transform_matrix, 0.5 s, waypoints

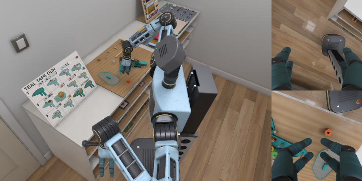R 276 -418 85, 0 -1 -100, 19 98 -1, 19, tips 18 -19 130, 19 16 130, -19 16 130, -19 -16 129. L 302 330 297, 0 0 -100, 0 -100 0, 112, tips 19 66 131, 19 -66 131, -19 -66 131, -19 66 131. Base. Camera 227 640 1064, -2 -66 -75, -100 -3 6
right matrix: -0.982 0.189 0.001 0.276 0.189 0.982 -0.006 -0.418 -0.003 -0.006 -1.000 0.085; gripper: 0.019; thumb: 0.018 -0.019 0.130; index: 0.019 0.016 0.130; middle: -0.019 0.016 0.130; ring: -0.019 -0.016 0.129
left matrix: 1.000 0.000 -0.002 0.302 0.000 -1.000 0.001 0.330 -0.002 -0.001 -1.000 0.297; gripper: 0.112; thumb: 0.019 0.066 0.131; index: 0.019 -0.066 0.131; middle: -0.019 -0.066 0.131; ring: -0.019 0.066 0.131
base: 0.000 0.000 0.000

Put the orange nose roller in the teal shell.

right matrix: -0.940 0.341 -0.001 0.277 0.341 0.940 0.005 -0.386 0.003 0.004 -1.000 0.070; gripper: 0.027; thumb: 0.018 -0.021 0.131; index: 0.019 0.021 0.131; middle: -0.019 0.022 0.131; ring: -0.019 -0.022 0.131
left matrix: 1.000 0.001 -0.002 0.302 0.001 -1.000 0.000 0.329 -0.002 0.000 -1.000 0.297
